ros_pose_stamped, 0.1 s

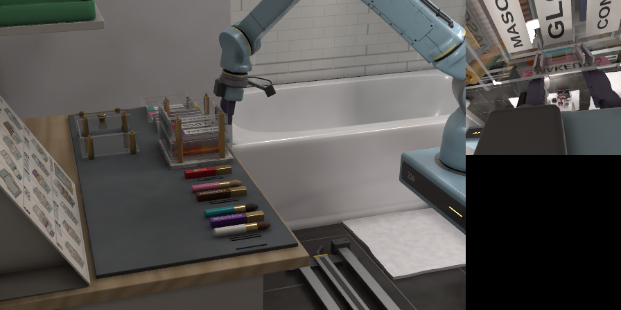R 549 -308 98, 17 0 -99, -2 -100 -1, 43. Base. Camera 966 1194 665, -25 -88 -39, -96 28 -1
pose: {position: {x: 0.5486, y: -0.3083, z: 0.0979}, orientation: {x: -0.996, y: 0.008, z: -0.084, w: 0.002}}
gripper: {position: 0.0432}
base: {forward: 0.0000, left: 0.0000, turn_left: 0.000}

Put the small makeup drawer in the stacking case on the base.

pose: {position: {x: 0.5487, y: -0.3075, z: 0.0971}, orientation: {x: -0.996, y: 0.008, z: -0.084, w: 0.002}}
gripper: {position: 0.0544}
